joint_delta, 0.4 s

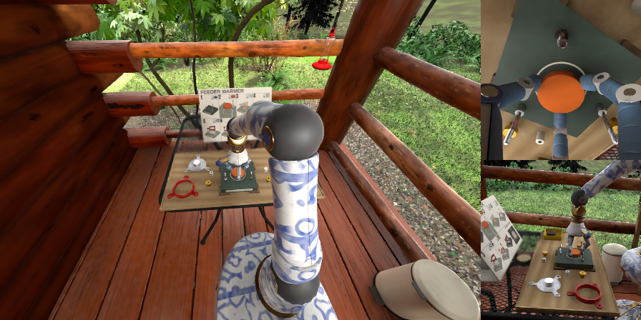R joints -4 21 5 107 -3 51 16, 490 61 792, 1 0 -100, 100 -10 1, 51, tips 0 -33 146, 29 17 146, -29 16 146. Torso joints 353. Camera 19 137 1378, 67 -12 -73, -18 -98 0

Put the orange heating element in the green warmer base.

R499504500503499492501485t500511496i486492495m514492495
